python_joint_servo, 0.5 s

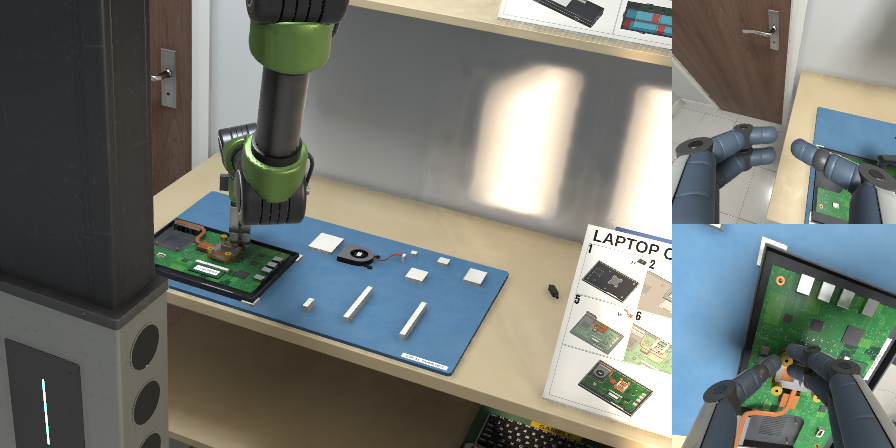R joints -36 13 71 -11 -49 -162, 501 73 899, -6 -2 -100, -92 -38 6, 4, tips 0 -11 146, 12 11 147, -12 10 147. L joints 42 -13 129 57 -96 58, 461 371 1147, 71 15 -68, 18 -98 -2, 12, tips 0 15 129, 12 -14 130, -12 -14 131. Torso joints 814. Base. Camera -997 -737 1854, 82 33 -47, 41 -91 7
right.servo_j([-0.636, 0.221, 1.248, -0.189, -0.851, -2.822])
right.gripper.move(0.004)
right.move_thumb(0.000, -0.011, 0.146)
right.move_index(0.012, 0.011, 0.147)
right.move_middle(-0.012, 0.010, 0.147)
left.servo_j([0.732, -0.219, 2.255, 0.988, -1.681, 1.008])
left.gripper.move(0.012)
left.move_thumb(0.000, 0.015, 0.129)
left.move_index(0.012, -0.014, 0.130)
left.move_middle(-0.012, -0.014, 0.131)
torso.move(0.814)
base.move(0.000, 0.000, 0.000)

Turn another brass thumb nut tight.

right.servo_j([-0.716, 0.337, 1.084, -0.644, -1.300, -1.692])
right.gripper.move(0.000)
right.move_thumb(0.000, -0.006, 0.144)
right.move_index(0.012, 0.006, 0.145)
right.move_middle(-0.012, 0.008, 0.146)
left.move_middle(-0.012, -0.014, 0.130)
